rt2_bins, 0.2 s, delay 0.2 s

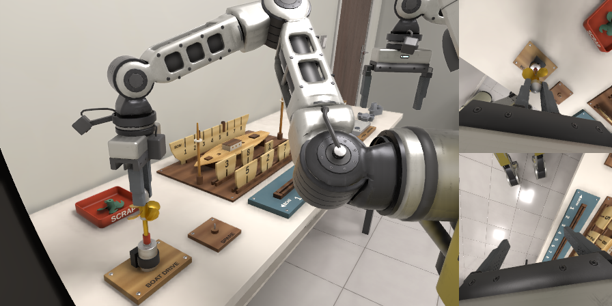R 403 17 1093, 0 0 -100, 0 100 0, 110. L 128 524 973, 0 0 -100, 100 -5 0, 20. Base. Camera -372 328 1265, 92 7 -38, 9 -100 1

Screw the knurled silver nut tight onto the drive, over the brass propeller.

0 128 128 128 128 128 128 0 128 128 128 128 128 37 233 128 128 128
